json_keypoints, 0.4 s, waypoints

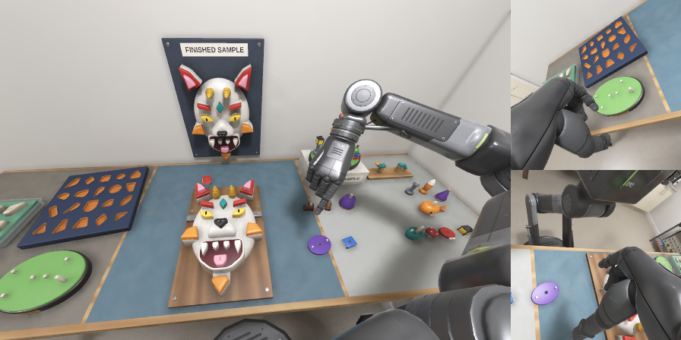R 298 -299 202, 0 0 -100, -59 81 0, 71, tips 15 -12 123, 15 104 124, 6 43 74, -10 41 66, -21 39 59. L 273 418 225, 0 0 -100, -100 0 0, 24, tips 15 -20 124, 15 -74 125, 6 -44 74, -10 -40 66, -21 -39 59. Base. Camera 89 -29 549, 69 -27 -68, -35 -94 1
{"right": {"points": [297.9, -299.1, 322.5, 325.1, -335.8, 202.5, 271.2, -262.4, 202.4], "thumb": [15.0, -12.4, 122.9], "index": [14.7, 104.0, 124.2], "middle": [6.4, 43.1, 74.2], "ring": [-9.8, 40.7, 66.2], "little": [-21.1, 39.4, 59.4]}, "left": {"points": [272.4, 418.5, 345.1, 250.3, 418.4, 225.1, 294.8, 418.4, 225.2], "thumb": [14.9, -19.5, 124.2], "index": [15.2, -74.3, 125.0], "middle": [6.3, -43.7, 74.3], "ring": [-10.0, -40.0, 66.1], "little": [-21.4, -39.1, 59.4]}, "base": [0.0, 0.0, 0.000]}

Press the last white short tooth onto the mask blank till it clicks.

{"done": true}
